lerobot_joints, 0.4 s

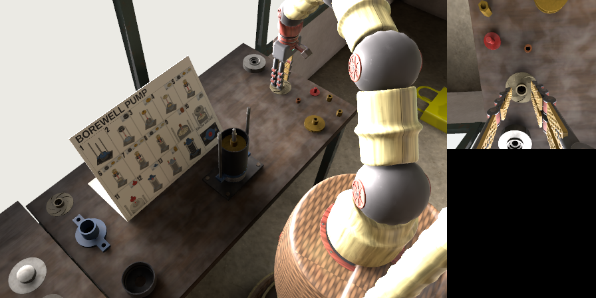R joints 49 46 29 64 0 41 -40, 490 -524 41, 0 0 -100, 15 99 0, 42. Torso joints 256. Base. Camera 82 470 1060, 33 -49 -81, -84 -55 -1
{"j1.pos": 48.8, "j2.pos": 45.5, "j3.pos": 28.9, "j4.pos": 64.0, "j5.pos": 0.0, "j6.pos": 41.1, "j7.pos": -40.0, "grip.pos": 32, "t1.pos": 256.1, "forward.pos": 0.0, "left.pos": 0.0, "turn_left.pos": 0.0}

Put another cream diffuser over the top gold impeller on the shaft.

{"j1.pos": 48.7, "j2.pos": 46.4, "j3.pos": 29.2, "j4.pos": 63.6, "j5.pos": 0.0, "j6.pos": 40.3, "j7.pos": -40.0, "grip.pos": 32, "t1.pos": 256.2, "forward.pos": 0.0, "left.pos": 0.0, "turn_left.pos": 0.0}
